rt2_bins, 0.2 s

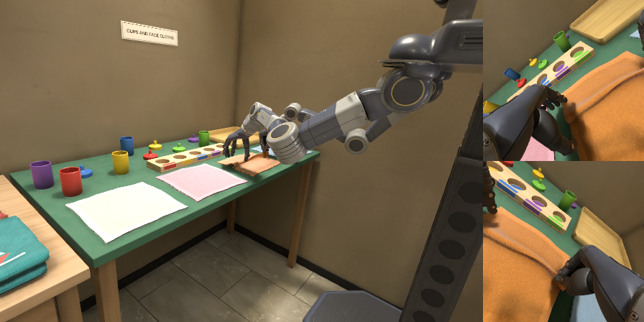R 657 -93 44, 0 4 -100, 100 0 0, 0, tips 13 48 121, 21 44 123, 1 52 126, -13 47 121, -28 49 109. L 656 110 57, 1 -4 -100, -100 0 -1, 73, tips 12 -1 123, 25 -88 129, 3 -90 127, -13 -88 123, -28 -90 109. Base. Camera -43 961 417, 59 -74 -33, -76 -64 7

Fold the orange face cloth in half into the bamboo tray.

0 127 128 124 128 128 128 255 128 128 128 128 128 128 128 128 128 128 128 128 128 128 128 127 128 126 128 128 128 51 129 127 129 127 125 127 128 128 128 128 125 127 128 127 128 128 128 128
